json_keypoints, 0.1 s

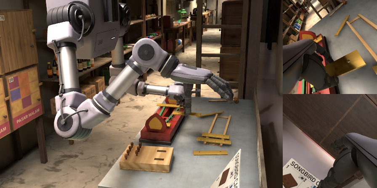R 522 -326 439, 36 1 -93, 92 14 36, 96, tips 15 -12 123, 26 105 124, 5 106 125, -16 106 122, -40 102 103. L 320 446 125, 0 0 -100, 13 -99 0, 20, tips 15 -22 124, 23 -70 125, 5 -45 63, -12 -43 55, -28 -40 51. Base. Camera 617 -1189 728, -30 91 -29, 95 31 -3
{"right": {"points": [478.9, -327.0, 551.2, 468.2, -334.1, 418.5, 575.4, -318.1, 459.7], "thumb": [15.0, -12.1, 123.1], "index": [25.9, 105.4, 124.4], "middle": [5.0, 106.3, 125.3], "ring": [-16.1, 106.2, 121.7], "little": [-39.7, 102.0, 103.2]}, "left": {"points": [320.1, 446.2, 245.4, 322.9, 426.0, 125.4, 317.8, 466.0, 125.3], "thumb": [15.4, -22.0, 124.3], "index": [22.5, -69.7, 125.1], "middle": [5.0, -44.9, 62.9], "ring": [-11.8, -43.1, 55.4], "little": [-27.8, -40.5, 50.8]}, "base": [0.0, 0.0, 0.000]}

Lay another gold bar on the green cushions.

{"right": {"points": [478.8, -326.7, 550.7, 468.1, -333.8, 418.0, 575.3, -317.8, 459.2]}, "left": {"points": [291.7, 453.0, 249.4, 293.6, 440.4, 129.4, 290.3, 465.3, 129.4], "thumb": [21.7, -57.2, 112.1], "index": [19.5, -36.6, 111.1], "middle": [5.0, -44.4, 63.6], "ring": [-11.7, -43.2, 55.3], "little": [-27.6, -40.6, 50.8]}, "base": [0.0, -0.1, 0.000]}
